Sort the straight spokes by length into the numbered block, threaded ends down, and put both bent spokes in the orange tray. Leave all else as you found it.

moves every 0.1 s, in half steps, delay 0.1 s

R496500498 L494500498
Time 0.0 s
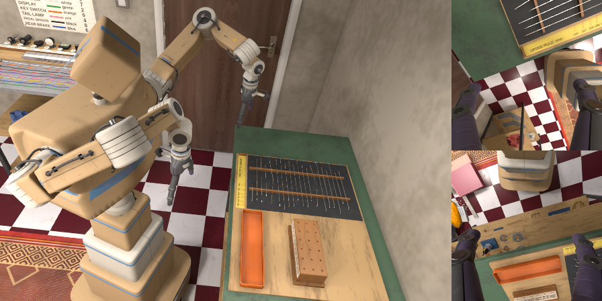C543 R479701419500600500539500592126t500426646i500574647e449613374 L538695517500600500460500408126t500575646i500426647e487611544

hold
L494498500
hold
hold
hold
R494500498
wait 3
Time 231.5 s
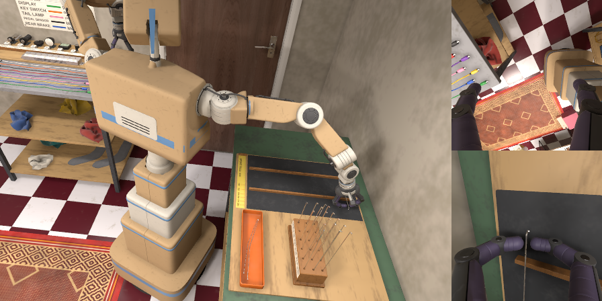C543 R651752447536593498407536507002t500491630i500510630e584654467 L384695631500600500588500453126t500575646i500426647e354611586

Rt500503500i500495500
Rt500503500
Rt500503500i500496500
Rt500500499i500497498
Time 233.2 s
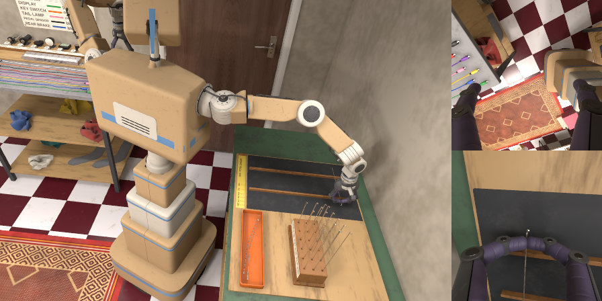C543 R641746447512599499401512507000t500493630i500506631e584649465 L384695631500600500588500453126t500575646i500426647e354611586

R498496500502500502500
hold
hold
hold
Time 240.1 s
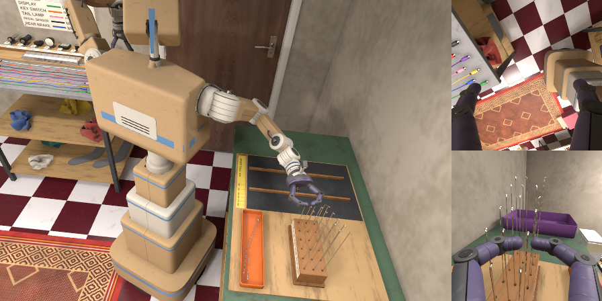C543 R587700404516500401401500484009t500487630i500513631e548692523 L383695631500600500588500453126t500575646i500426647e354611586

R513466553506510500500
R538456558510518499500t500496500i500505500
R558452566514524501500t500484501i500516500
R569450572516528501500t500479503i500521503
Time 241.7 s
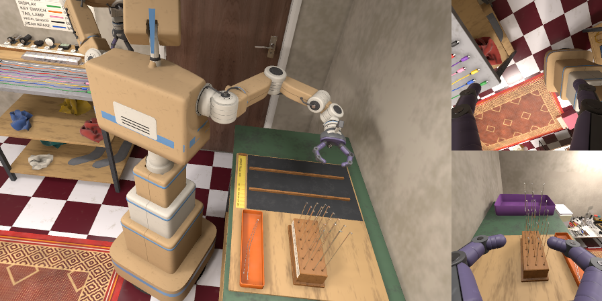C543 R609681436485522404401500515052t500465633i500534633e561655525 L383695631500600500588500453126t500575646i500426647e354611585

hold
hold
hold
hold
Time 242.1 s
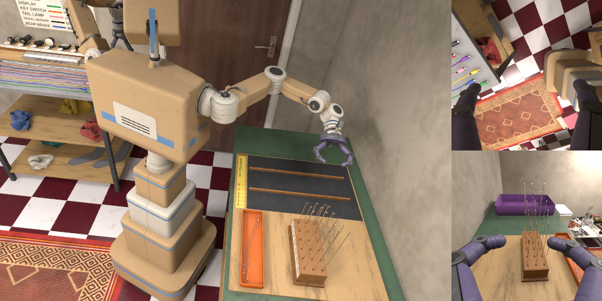C543 R609681436485522404401500515052t500465633i500534633e561655525 L383695631500600500588500453126t500575646i500426647e354611585

done
